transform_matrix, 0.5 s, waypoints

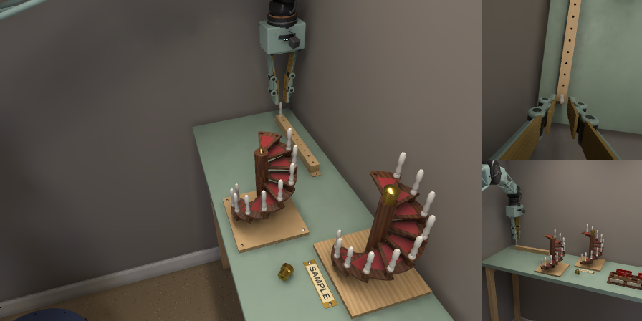R 1065 321 112, -1 0 -100, -100 1 0, 26. Base. Camera 696 -617 652, 17 76 -63, 96 -27 -7
matrix: -0.010 -1.000 -0.005 1.065 -1.000 0.010 -0.003 0.321 0.003 0.005 -1.000 0.112; gripper: 0.026
base: 0.000 0.000 0.000

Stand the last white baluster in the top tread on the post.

matrix: -0.010 -1.000 -0.003 1.065 -1.000 0.010 -0.003 0.320 0.003 0.003 -1.000 0.075
